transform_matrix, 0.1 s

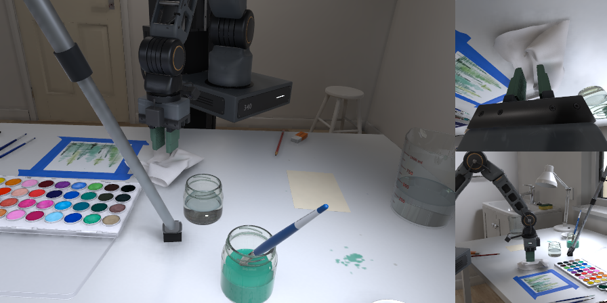R 223 -388 50, 1 0 -100, 93 37 0, 23. Camera 759 -800 358, -59 68 -43, 74 67 5
matrix: -0.365 0.931 0.006 0.223 0.931 0.365 -0.002 -0.388 -0.004 0.004 -1.000 0.050; gripper: 0.023

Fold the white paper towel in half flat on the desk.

matrix: -0.365 0.931 0.008 0.223 0.931 0.365 -0.002 -0.388 -0.004 0.006 -1.000 0.047
